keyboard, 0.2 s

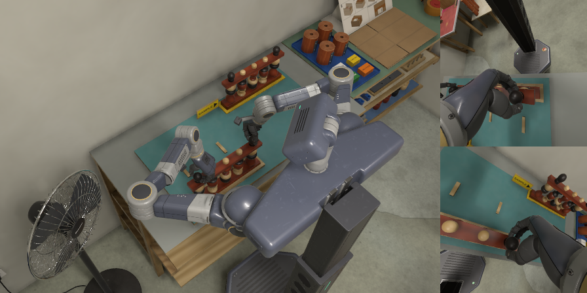R 141 1429 1035, 13 94 -32, -38 35 86, 27, tips 14 24 124, 24 66 125, 5 67 125, -10 42 56, -22 41 51. L -73 1429 857, -32 94 11, -90 -34 29, 28, tips 16 -22 124, 24 -65 125, 6 -66 125, -10 -42 56, -22 -42 51. Base. Camera 1650, 1 82 57, 100 -1 0

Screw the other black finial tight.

R> d2 w1 e25 x15 L> a1 s1 e25 x15
